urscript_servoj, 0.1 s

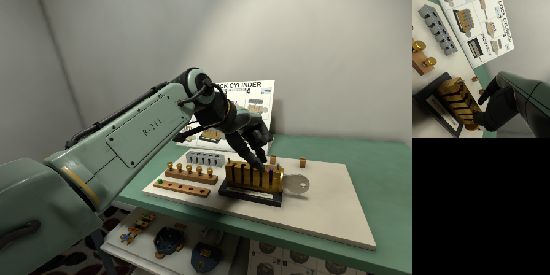R joints -17 -12 116 -22 -59 -14, 528 51 112, 27 -44 -85, 91 41 7, 9, tips 20 35 148, 21 74 150, 8 54 77, -13 51 69. Torso joints 772. Camera 155 -201 358, 58 73 -36, 75 -65 -10
servoj([-0.3001, -0.2026, 2.0307, -0.3891, -1.0363, -0.2364])
rq_move(234)
set_thumb([0.020, 0.035, 0.148])
set_index([0.021, 0.074, 0.150])
set_middle([0.008, 0.054, 0.077])
set_ring([-0.013, 0.051, 0.069])
set_torso([0.772])

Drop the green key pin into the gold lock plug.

servoj([-0.3101, -0.2000, 2.0728, -0.3874, -1.0811, -0.2456])
rq_move(210)
set_thumb([0.019, 0.028, 0.148])
set_index([0.020, 0.083, 0.150])
set_middle([0.008, 0.053, 0.083])
set_ring([-0.013, 0.048, 0.077])
